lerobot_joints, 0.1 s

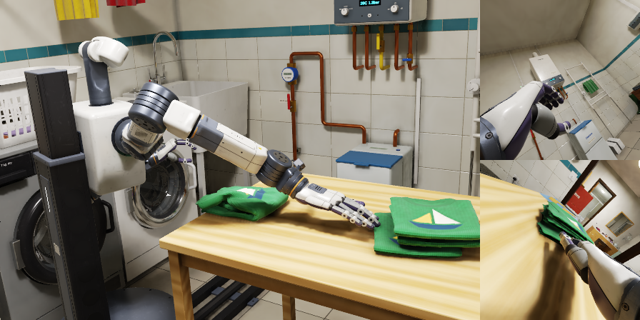R joints 36 125 -77 94 41 -25 95, 256 -835 790, 13 -30 -95, 38 -86 32, 19, tips 56 103 75, 26 135 106, 7 141 113, -16 135 108, -39 120 88. L joints -23 14 -4 136 55 -12 -41, 457 141 761, 85 -34 -41, -38 15 -91, 40, tips 15 -19 124, 21 -75 125, 4 -74 125, -13 -75 121, -27 -77 109. Torso joints 459. Base. Camera -594 -1581 1314, 58 77 -28, 78 -62 -7
{"right_j1.pos": 36.4, "right_j2.pos": 124.7, "right_j3.pos": -77.3, "right_j4.pos": 93.6, "right_j5.pos": 41.5, "right_j6.pos": -24.5, "right_j7.pos": 95.2, "right_grip.pos": 20, "right_thumb_x.pos": 55.7, "right_thumb_y.pos": 103.5, "right_thumb_z.pos": 74.7, "right_index_x.pos": 26.4, "right_index_y.pos": 134.9, "right_index_z.pos": 106.4, "right_middle_x.pos": 7.1, "right_middle_y.pos": 140.9, "right_middle_z.pos": 112.9, "right_ring_x.pos": -15.7, "right_ring_y.pos": 135.3, "right_ring_z.pos": 108.1, "right_little_x.pos": -38.9, "right_little_y.pos": 120.3, "right_little_z.pos": 88.1, "left_j1.pos": -22.6, "left_j2.pos": 13.5, "left_j3.pos": -3.9, "left_j4.pos": 136.2, "left_j5.pos": 55.0, "left_j6.pos": -12.2, "left_j7.pos": -40.7, "left_grip.pos": 42, "left_thumb_x.pos": 14.8, "left_thumb_y.pos": -19.3, "left_thumb_z.pos": 124.4, "left_index_x.pos": 20.9, "left_index_y.pos": -74.7, "left_index_z.pos": 125.4, "left_middle_x.pos": 4.1, "left_middle_y.pos": -74.1, "left_middle_z.pos": 125.1, "left_ring_x.pos": -12.8, "left_ring_y.pos": -74.8, "left_ring_z.pos": 121.3, "left_little_x.pos": -27.3, "left_little_y.pos": -76.6, "left_little_z.pos": 109.4, "t1.pos": 458.6, "forward.pos": 0.0, "left.pos": 0.0, "turn_left.pos": 0.0}

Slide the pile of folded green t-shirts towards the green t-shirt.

{"right_j1.pos": 36.4, "right_j2.pos": 125.9, "right_j3.pos": -78.1, "right_j4.pos": 95.6, "right_j5.pos": 42.3, "right_j6.pos": -24.5, "right_j7.pos": 95.3, "right_grip.pos": 4, "right_thumb_x.pos": 55.6, "right_thumb_y.pos": 103.5, "right_thumb_z.pos": 74.7, "right_index_x.pos": 25.9, "right_index_y.pos": 135.1, "right_index_z.pos": 106.9, "right_middle_x.pos": -0.9, "right_middle_y.pos": 125.9, "right_middle_z.pos": 121.9, "right_ring_x.pos": -15.3, "right_ring_y.pos": 136.2, "right_ring_z.pos": 107.3, "right_little_x.pos": -38.9, "right_little_y.pos": 120.3, "right_little_z.pos": 88.1, "left_j1.pos": -22.6, "left_j2.pos": 13.3, "left_j3.pos": -3.9, "left_j4.pos": 136.2, "left_j5.pos": 54.8, "left_j6.pos": -12.4, "left_j7.pos": -40.7, "left_grip.pos": 42, "left_thumb_x.pos": 14.7, "left_thumb_y.pos": -18.8, "left_thumb_z.pos": 124.0, "left_index_x.pos": 20.8, "left_index_y.pos": -74.0, "left_index_z.pos": 125.2, "left_middle_x.pos": 4.1, "left_middle_y.pos": -74.6, "left_middle_z.pos": 125.2, "left_ring_x.pos": -12.8, "left_ring_y.pos": -74.9, "left_ring_z.pos": 121.3, "left_little_x.pos": -27.9, "left_little_y.pos": -76.2, "left_little_z.pos": 109.2, "t1.pos": 458.4, "forward.pos": 0.0, "left.pos": 0.0, "turn_left.pos": 0.0}
